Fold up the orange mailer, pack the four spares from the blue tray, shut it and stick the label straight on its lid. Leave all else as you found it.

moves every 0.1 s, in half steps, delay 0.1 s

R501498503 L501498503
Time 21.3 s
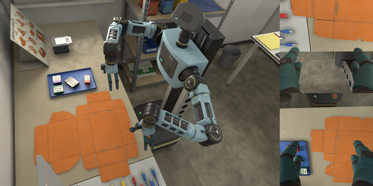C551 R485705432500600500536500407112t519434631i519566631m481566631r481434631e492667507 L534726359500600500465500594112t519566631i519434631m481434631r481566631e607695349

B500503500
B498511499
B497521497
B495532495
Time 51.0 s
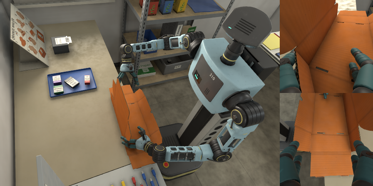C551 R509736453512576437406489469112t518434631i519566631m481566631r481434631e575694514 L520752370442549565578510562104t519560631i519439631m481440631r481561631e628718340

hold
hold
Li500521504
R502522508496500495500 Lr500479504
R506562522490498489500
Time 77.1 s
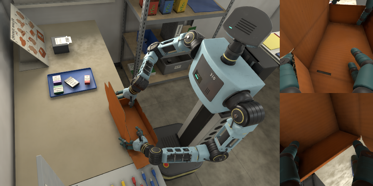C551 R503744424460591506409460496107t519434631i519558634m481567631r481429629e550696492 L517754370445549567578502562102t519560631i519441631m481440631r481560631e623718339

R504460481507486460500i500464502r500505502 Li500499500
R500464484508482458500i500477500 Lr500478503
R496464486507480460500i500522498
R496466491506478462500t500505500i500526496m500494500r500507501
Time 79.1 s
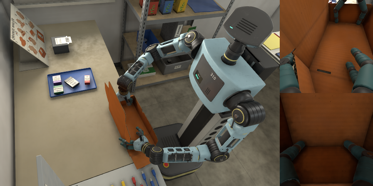C551 R503757427497600503410499456082t519446631i519545631m481554631r481446631e547696487 L518752368444551566578506562104t519560631i519439631m481440631r481549634e623717339

Ri500520498 L540484400489486507500r500508498
Ri500521498 L548486394491486504500r500517497
Ri500521497 L563484407491490495500r500517497e567484469
Rt501499501i500517497 L580478426491496483500r500512498e568480468
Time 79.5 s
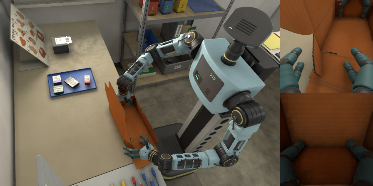C551 R503757426498600502410499456093t518445630i519555631m481554631r481446631e547696487 L525749353438552558573513567104t519560631i519440631m481440631r481552633e632716334

R502528501 L592472442491500476500
Ri500505499 L593472452492502474500
Rt501501502i500501500 L568480468495502481500
Rt501501502i500499501 L538490483
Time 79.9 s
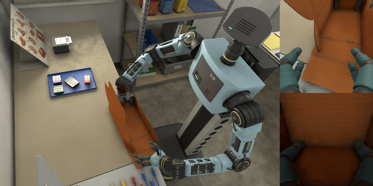C551 R502757426500600504410502456105t518444631i519565629m481554631r481446631e547695486 L539745343444562555574508567104t519560631i519440631m481440631r481560631e644713329

Rt501502501i500497501 L513498494
Ri500497502m500499500r500501501
Rt501505501i500489504m500493501r500507502
Rt500509502i500482505m500487502r500513502
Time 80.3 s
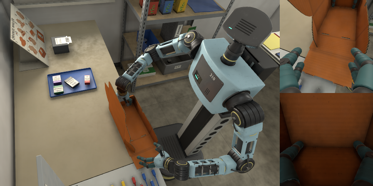C551 R502757426500600504410502456104t518444631i519565629m481554631r481446631e547695486 L543744342446564555574506567104t519560631i519440631m481440631r481560631e647711327

Rt500511501i500480504m500486501r500514501
Rt500510501i500481504m500491500r500509500
Rt501509501i500483503m500496500r500502500 L496502500
Rt501508502i500485503m500501500r500496500
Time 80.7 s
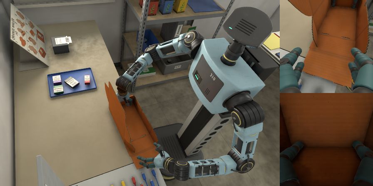C551 R502757426499600503410500456103t518443630i519563630m481544632r481459633e547696486 L543744342446564555574505567104t519560631i519440631m481440631r481560631e647711326

Rt501506502i500486503m500505500r500493500
Rt501505502i500488503m500506500r500492500
Ri500489502m500507499r500493499
Rt501504501i500490502m500506499
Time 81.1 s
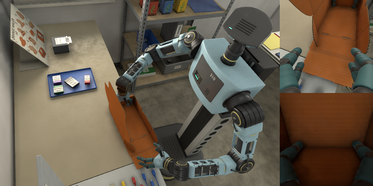C551 R502757426499600503410501456103t518443630i519563630m481546632r481452633e547696486 L542745342446564555574505567104t519560631i519440631m481440631r481560631e646711326

Rm500504499r500496499
Ri500491502m500503499 L508510502499502495500
Rm500503500 L525528505496506484500
Rt501503502 L548536514493508480500
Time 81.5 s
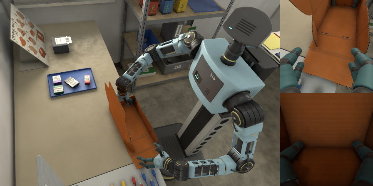C551 R502758426499600503410501456103t518443629i519563629m481551631r481448632e547696486 L543745342447565555575505566104t519560631i519440631m481440631r481560631e646711326

Rr500499500 L563530530494510483500
L552518549496508491500
Ri500492503 L518508568499502497500
L479504560501492498500
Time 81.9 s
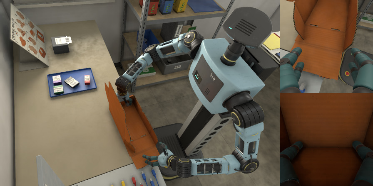C551 R502757426500600504410501456103t518443630i519563629m481553631r481447632e547696486 L552750348455571555578500563104t519560631i519440631m481440631r481560631e652709327

Rr500499500 L451500529501482498500
L432500497500478500500
Rt501504501i500491503m500499500r500500499 L423500481500480500500
Ri500490503r500501500 L430500485500492500500
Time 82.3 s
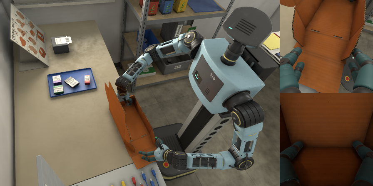C551 R502757426500600503410501456103t518443630i519563629m481553631r481447632e547696486 L544750351451571551572500569105t519561631i519440631m481440631r481560631e648712330

Rm500498500r500502500 L447500499500510500500
Rm500499500r500501500 L462500513500526500500
L474500522500536500500
Ri500491503r500499500 L478500538500540500500
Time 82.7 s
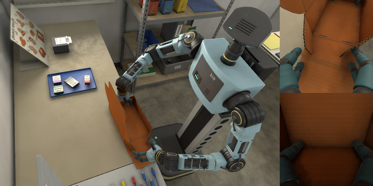C551 R502757426499600503410501456103t518443630i519563629m481552631r481448631e547696486 L536750351454570554576499565105t518561631i519440631m481440631r481560631e638714328

Rm500501500 L477500563500542500500t500499500
Rt501503501 L472500588500536500500t500499500
L464500602498524499500
L455498608
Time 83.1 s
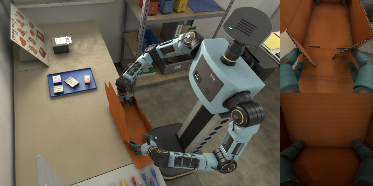C551 R502757426499600503410501456103t518443630i519563629m481553631r481447631e547696486 L532750361467570563589499546105t518560631i519439631m481440631r481560631e628714327

L449498611
L453498596499502502500
L472500560t501501500
Rr500499500 L498500508i500499500
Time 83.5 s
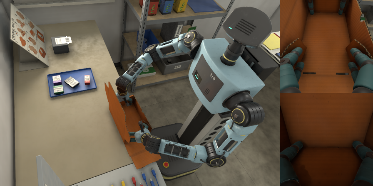C551 R502758426499600503410501456104t518443630i519563629m481553631r481447631e547696486 L525750377470571564590499543102t518559631i519441631m481440631r481560631e618716333

L524500454e530500485
L542500416
Ri500492502 L552502396t500501500
L555502391t500502500i500498500
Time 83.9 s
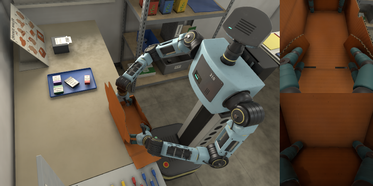C551 R502758426499600503410501456104t518443630i519563629m481553631r481447631e547696486 L529750371469571564590500543102t519559631i519441631m481440631r481560631e620716332

L556502389
L547502407i500499500
L530500441t500499500
Li500501500
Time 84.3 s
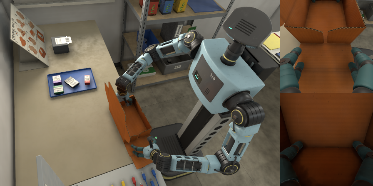C551 R502758426499600503410501456104t518443629i519563629m481553631r481447631e547696486 L538750353469571564590500543106t519561631i519439631m481440631r481560631e631713323

hold
L501500498
hold
hold
L537502517508494502500
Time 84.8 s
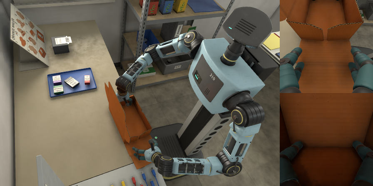C551 R502758426499600503410501456104t518443629i519563629m481553631r481447631e547696486 L538750352469571564590500543104t519560631i519440631m481440631r481560631e631712323

L575504534513488505500
L606504548518482508500
L618502552520482509500
L619502553523482509500e646464564
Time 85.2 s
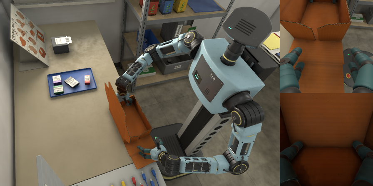C551 R502758426499600503410501456104t518443629i519563629m481553631r481447631e547696486 L547750356464566566588500548104t519560631i519440631m481440631r481560631e643712326

L621504554523482509500
L619504553523482509500
L613508552522482510500
L579534544523484511500
